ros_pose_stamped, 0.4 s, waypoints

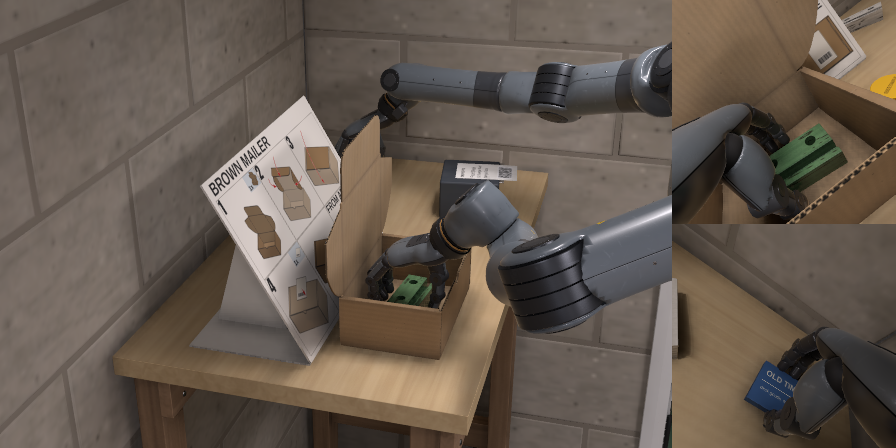R 592 -698 17, 3 7 -100, 96 -28 1, 51, tips 16 14 123, 27 81 125, 6 82 125, -16 82 121. L 498 -139 28, 5 -13 -99, -92 38 -10, 63, tips 17 -7 124, 27 -86 125, 6 -87 124, -16 -86 121. Base. Camera 530 1206 773, 5 -91 -42, -100 -5 -2
right_pose: {position: {x: 0.5924, y: -0.6983, z: 0.0168}, orientation: {x: -0.799, y: -0.600, z: -0.034, w: 0.016}}
right_gripper: {position: 0.0505}
right_thumb: {thumb_x: 0.0163, thumb_y: 0.0141, thumb_z: 0.1234}
right_index: {index_x: 0.0266, index_y: 0.0807, index_z: 0.1247}
right_middle: {middle_x: 0.0056, middle_y: 0.0816, middle_z: 0.1245}
right_ring: {ring_x: -0.0157, ring_y: 0.0819, ring_z: 0.1213}
left_pose: {position: {x: 0.4982, y: -0.1388, z: 0.0280}, orientation: {x: 0.551, y: -0.832, z: 0.068, w: 0.013}}
left_gripper: {position: 0.0627}
left_thumb: {thumb_x: 0.0167, thumb_y: -0.0071, thumb_z: 0.1237}
left_index: {index_x: 0.0272, index_y: -0.0862, index_z: 0.1245}
left_middle: {middle_x: 0.0056, middle_y: -0.0865, middle_z: 0.1245}
left_ring: {ring_x: -0.0161, ring_y: -0.0864, ring_z: 0.1212}
base: {forward: 0.0000, left: 0.0000, turn_left: 0.000}

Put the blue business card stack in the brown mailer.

right_pose: {position: {x: 0.5991, y: -0.6662, z: 0.0681}, orientation: {x: -0.800, y: -0.599, z: -0.033, w: 0.027}}
right_gripper: {position: 0.0358}
right_thumb: {thumb_x: 0.0172, thumb_y: 0.0266, thumb_z: 0.1217}
right_index: {index_x: 0.0258, index_y: 0.0722, index_z: 0.1247}
right_middle: {middle_x: 0.0056, middle_y: 0.0783, middle_z: 0.1242}
right_ring: {ring_x: -0.0158, ring_y: 0.0807, ring_z: 0.1212}
left_pose: {position: {x: 0.5002, y: -0.1144, z: 0.0895}, orientation: {x: 0.555, y: -0.829, z: 0.069, w: 0.013}}
left_gripper: {position: 0.0626}
left_thumb: {thumb_x: 0.0168, thumb_y: -0.0069, thumb_z: 0.1236}
left_index: {index_x: 0.0276, index_y: -0.0867, index_z: 0.1245}
left_ring: {ring_x: -0.0165, ring_y: -0.0865, ring_z: 0.1212}
